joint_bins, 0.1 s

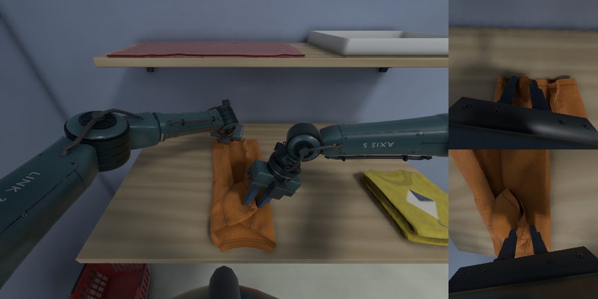R joints 103 42 -112 117 -80 55 -111, 395 -81 814, 0 36 -93, 0 -93 -36, 28. L joints 90 0 -107 52 63 -52 54, 698 -15 812, 66 -5 -75, -20 -98 -10, 29. Torso joints 266. Base. Head 0 38. Camera 116 0 1207, 79 0 -62, 0 -100 0

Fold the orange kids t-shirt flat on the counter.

129 128 126 128 127 131 129 78 127 125 128 125 128 129 131 67 129 128 128 128 128 128
